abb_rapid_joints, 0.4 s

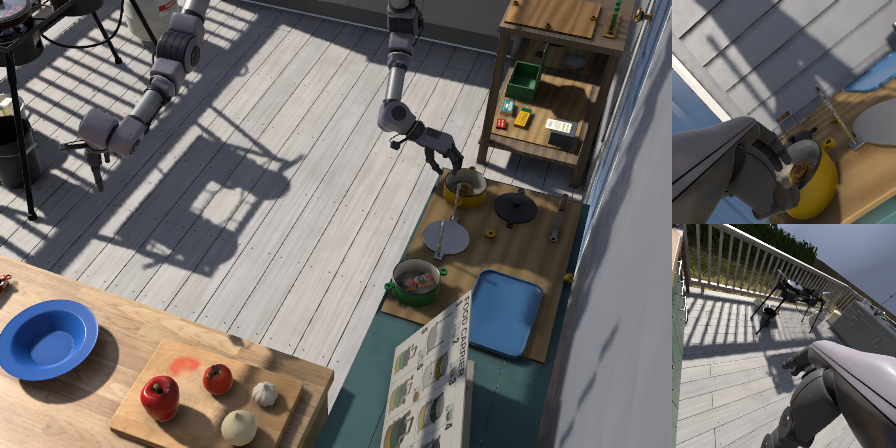R joints 53 6 33 -20 -109 142, 577 -420 260, 13 -3 -99, -84 -53 -9, 96, tips 15 -12 123, 26 105 124, 5 106 125, -16 106 122, -40 102 103. L joints -37 6 92 -64 -66 119, 173 450 88, 7 40 -91, -16 -90 -40, 29, tips 15 -25 124, 22 -69 125, 5 -69 125, -11 -40 66, -27 -37 59. Torso joints 708. Base. Camera 1830 454 1500, -69 -14 -71, -20 98 1
T_ROB_R: MoveAbsJ [52.7,6.0,33.4,-19.9,-108.6,141.7], vmax, fine, tool0;
T_ROB_R: g_MoveTo 96.0;
T_ROB_R: Set_thumb [15.0,-12.0,123.1];
T_ROB_R: Set_index [25.9,105.4,124.4];
T_ROB_R: Set_middle [5.0,106.3,125.3];
T_ROB_R: Set_ring [-16.1,106.2,121.7];
T_ROB_R: Set_little [-39.7,102.0,103.2];
T_ROB_L: MoveAbsJ [-37.0,5.9,91.7,-64.5,-66.0,118.5], vmax, fine, tool0;
T_ROB_L: g_MoveTo 28.7;
T_ROB_L: Set_thumb [15.1,-24.9,124.0];
T_ROB_L: Set_index [22.4,-68.6,125.1];
T_ROB_L: Set_middle [5.0,-68.6,125.0];
T_ROB_L: Set_ring [-11.3,-40.0,66.0];
T_ROB_L: Set_little [-27.0,-37.4,59.5];
Set_torso [708.1];
Set_base [0.0,0.0,0.0];

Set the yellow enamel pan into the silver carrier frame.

T_ROB_L: MoveAbsJ [-36.1,5.7,89.2,-65.2,-65.3,120.0], vmax, fine, tool0;
T_ROB_L: Set_thumb [15.1,-24.7,123.9];
T_ROB_L: Set_index [22.6,-69.3,125.1];
T_ROB_L: Set_middle [5.0,-68.1,125.0];
T_ROB_L: Set_ring [-11.3,-40.0,66.1];
T_ROB_L: Set_little [-27.1,-37.0,59.3];
